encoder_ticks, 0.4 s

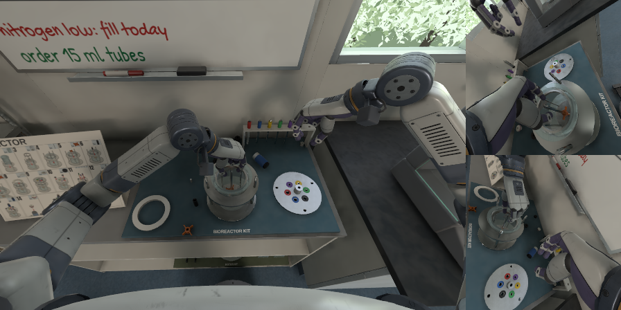R joints 51 54 -29 121 81 -87 1, 477 -204 1094, 1 0 -100, 63 77 0, 25, tips 15 27 124, 24 67 125, 6 67 125, -10 40 66, -22 39 60. L joints 47 27 -51 118 60 -82 0, 446 4 980, 1 1 -100, -35 94 0, 17, tips 16 -25 124, 16 -70 125, 6 -44 74, -10 -41 66, -21 -39 59. Torso joints 732. Base. Head 0 50. Camera 127 0 1439, 64 0 -77, 0 -100 0
2624,2660,1715,3420,2973,1061,2063,25,15,27,124,24,67,125,6,67,125,-10,40,66,-22,39,60,2584,2359,1469,3390,2728,1120,2049,17,16,-25,124,16,-70,125,6,-44,74,-10,-41,66,-21,-39,59,732,0,0,2048,2048,2618

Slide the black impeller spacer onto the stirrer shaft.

2627,2657,1713,3420,2971,1059,2065,25,15,27,124,24,67,125,6,67,125,-10,40,66,-21,39,59,2636,2387,1544,3374,2843,1067,2052,20,15,-23,124,15,-71,125,6,-44,74,-10,-40,66,-21,-39,59,732,0,0,2048,2047,2617
